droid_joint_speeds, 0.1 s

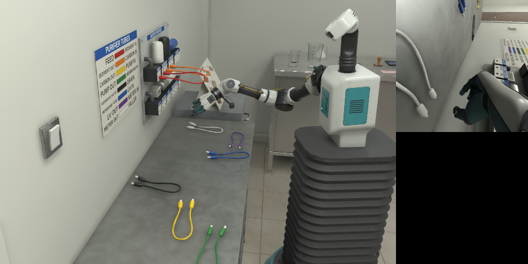R joints 23 51 89 77 -53 -96, 603 -476 915, 76 -28 -59, 33 94 -1, 16, tips 15 25 124, 15 69 126, 6 44 74, -10 40 66, -21 39 60. Torso joints 296. Base. Camera 679 1496 1668, -5 -92 -40, -100 5 0

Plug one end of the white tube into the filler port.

[-0.07, -0.10, -0.15, 0.07, 0.07, -0.18, 0.83, 0.000, 0.000, 0.000, 0.000, 0.000, 0.000, 0.000, 0.000, 0.000, 0.000, 0.000, 0.000, 0.000, 0.000, 0.000, 0.000, 0.000, 0.000, 0.00]
